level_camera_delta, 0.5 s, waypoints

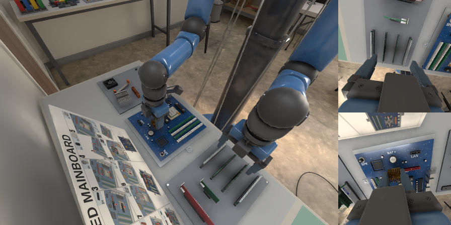R -36 482 334, 0 100 0, -62 0 78, 33. L 211 429 179, 0 100 0, -62 0 78, 94. Base. Camera 556, 2 78 62, 100 -3 0

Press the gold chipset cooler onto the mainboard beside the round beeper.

R523520446499500500467 L500500500 B500500500
